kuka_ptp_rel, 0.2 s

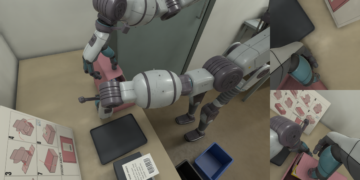R joints 75 3 -47 61 36 -91 28, 844 72 1040, -30 -5 -95, 94 17 -30, 52, tips 22 22 153, 30 94 154, 5 94 154. L joints 61 3 -9 42 35 -85 102, 895 76 850, 16 -88 -44, 8 -44 90, 18, tips 21 -38 153, 30 -78 154, 6 -77 154. Torso joints 551. Base. Camera 892 565 1474, -24 -62 -75, -96 28 7

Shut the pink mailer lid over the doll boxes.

R: PTP_REL {A1 -2.84, A2 2.00, A3 -0.37, A4 5.75, A5 -1.00, A6 -0.75, A7 1.99}
R: SET_thumb({thumb_x -0.9, thumb_y 0.1, thumb_z 0.0})
L: PTP_REL {A1 -0.09, A2 -0.01, A3 -0.03, A4 0.26, A5 -0.03, A6 -0.09, A7 0.11}
L: GRIP(18.5)
